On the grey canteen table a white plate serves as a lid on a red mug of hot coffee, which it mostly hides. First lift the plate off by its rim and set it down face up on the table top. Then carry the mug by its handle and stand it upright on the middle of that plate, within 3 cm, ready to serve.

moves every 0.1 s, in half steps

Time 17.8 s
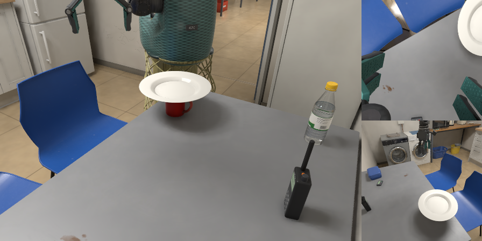C533 R446547424501600500597499524112e440448538

hold
R501504504502498496500
R500514510504496492492
R497530520507494485500
R499544528511490477493
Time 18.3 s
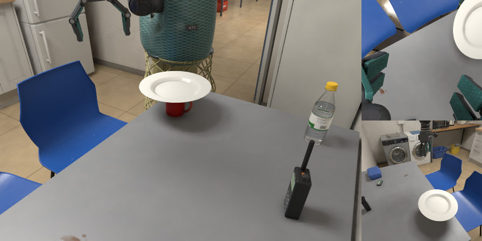C533 R446551427507600503596493527104e435449537

R498554534516488471500
R496558535517486470493
R499558538516486468500
R497556540516486468494
R497556540516486468500
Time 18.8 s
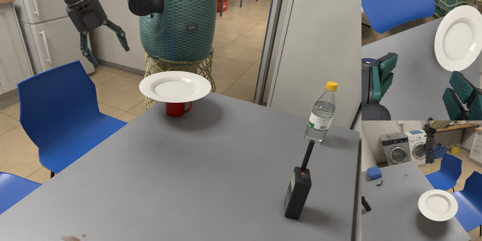C533 R445566437532592521585462535084e411459532

R497558537517488470494
R497558537517488470500
R497558537516486471494
R499556538515486469500
R499556538516486468494
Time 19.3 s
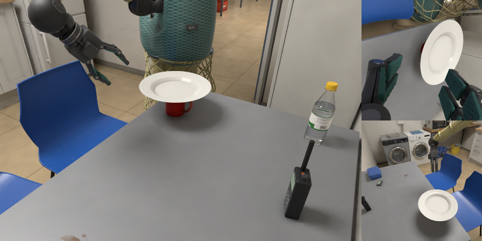C533 R444584448554573541563432537068e391475525

R496556538517486470500
R496556538517488470494
R497554537516488468500
R496552535516488471500
R497544530512490476500
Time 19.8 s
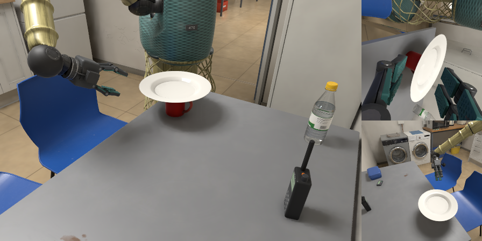C533 R443597457565550557540414531059e378496517

R500530520508492484500
R500514513506496491500
R502504506502498496497
hold
hold
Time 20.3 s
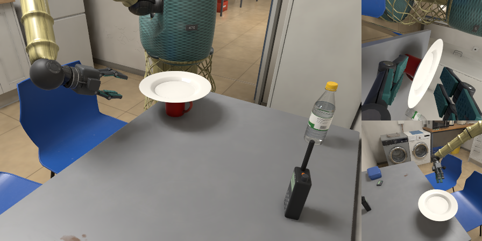C533 R442602460566542562531409529056e376502515

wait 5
R504498502
hold
hold
R503500500500500500496
R512506499502504496500
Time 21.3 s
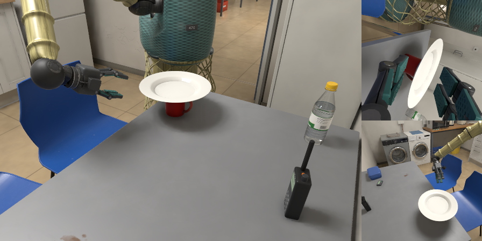C533 R443602460566542562531409529051e376502515

R524512499507508492489
R543524498512512486500
R559532496515516479492
R566534501515518479500
R564528510513516483500
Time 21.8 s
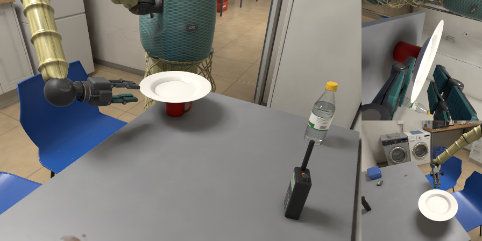C533 R453608460577528558522404517033e376512509

R558518522
R549514526
R537508523500502500500
R522504516
R510502507
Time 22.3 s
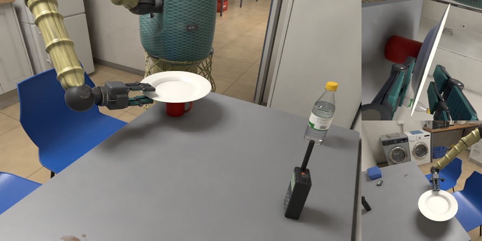C533 R466612465581521555517402511033e377515508

R504500502
hold
R500498500500500500468
hold
hold
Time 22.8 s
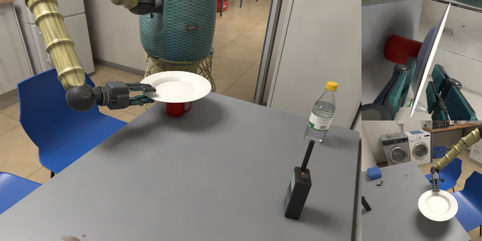C533 R467612465581521555517402511019e377515507

hold
hold
hold
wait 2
R501488502502500499500
R501476502502500496500e498494504
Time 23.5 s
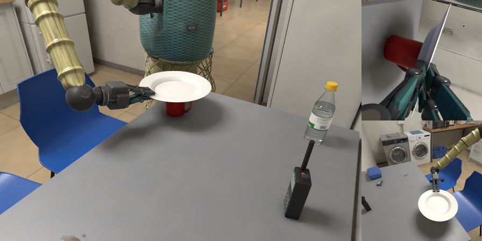C533 R467612466581520555517402511003e377515508

R501460502504500492500e494488509
R501448502506500491500
R503450500507500490500
R503466500507500490500
R500484500
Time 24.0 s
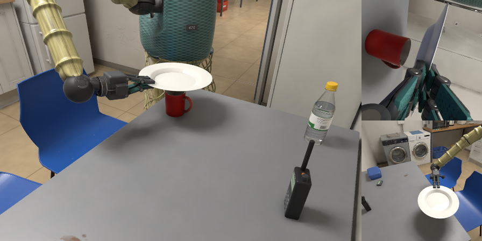C533 R467601466582515555512401508003e375511511

hold
R501496502504500495500
hold
R502496499504500495500
R497496490502502493500
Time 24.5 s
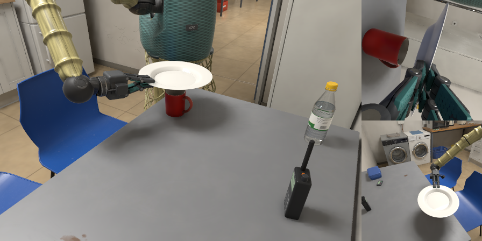C533 R467601465582514556511401507003e375512511

R492496476504506495500
R484496452504510495500
R476496431504514495500
R473496416502516496500
R472496409502518499500
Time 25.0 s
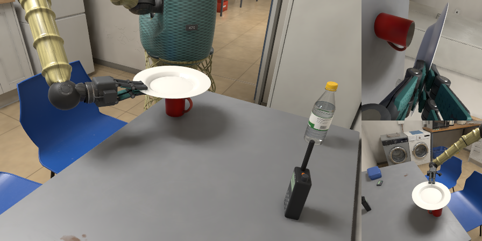C533 R462601450587512547511401506003e375516508

R472496404502518499500
R471500407502518496500
R471506410502518496500
R473516416500518497500
R477528425499516498500
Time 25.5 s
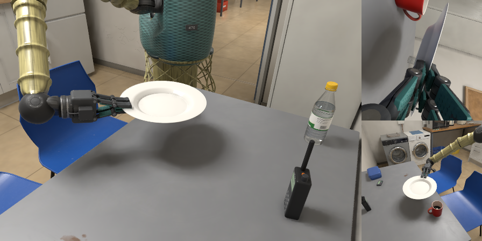C533 R453603424594514531514401504003e380524502

R482542436500512500500
R490556456502508499500
R493566473502506499500
R497572490500504500500e523546478
R502568499e523540483
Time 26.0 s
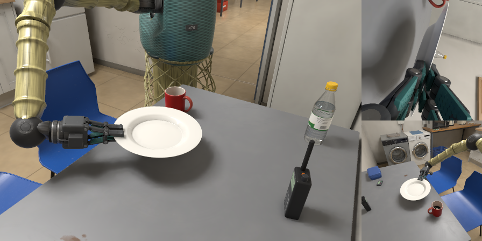C533 R450620412596518524517402503003e386537495

R504558502500500500500e516536488
R502544503498498501500e510528493
R501530502500498503500e508516497
R501524502501500504500e506510498
R503516500500500503500e504506499
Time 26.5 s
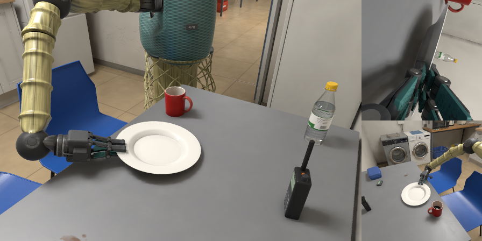C533 R450632412594523524522403505003e390543492

R501518502498500507519
R501508502496500505500
hold
hold
hold
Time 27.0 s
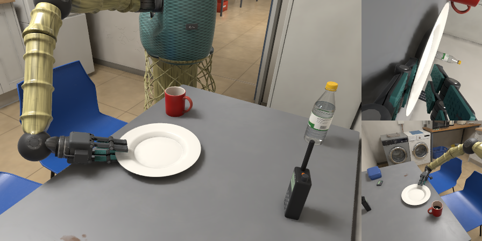C533 R450634413594526523525403506025e390543492

hold
hold
hold
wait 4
R484496499
R468494494
